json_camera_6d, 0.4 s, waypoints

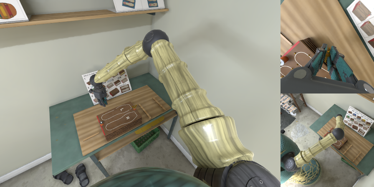R -302 80 947, -1 73 68, 41 -62 67, 13. Base. Camera 845, 0 -74 -67
{"arm": {"position": [-0.302, 0.080, 0.947], "rotation": [-0.914, -0.280, 0.294, 0.406, -0.618, 0.673], "gripper": 0.013}, "base": [0.000, 0.000, 0.000]}

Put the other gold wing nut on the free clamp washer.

{"arm": {"position": [-0.289, 0.110, 0.895], "rotation": [-0.895, 0.295, -0.334, -0.445, -0.604, 0.660], "gripper": 0.009}, "base": [0.000, 0.000, 0.000]}
